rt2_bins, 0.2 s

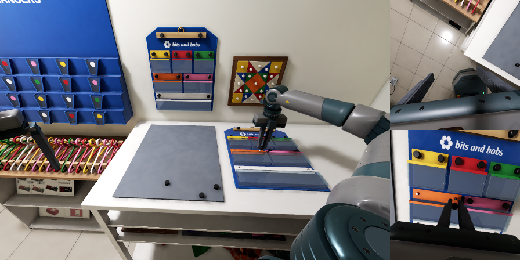R 433 -671 854, 0 0 -100, -61 -79 0, 18. L 608 156 1018, 0 0 -100, 0 -100 0, 128. Base. Head -35 33. Camera 127 -53 1339, 69 -48 -55, -57 -82 0

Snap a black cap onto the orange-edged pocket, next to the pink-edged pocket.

0 132 124 120 128 128 128 254 128 128 128 128 128 128 0 128 128 128 128 128
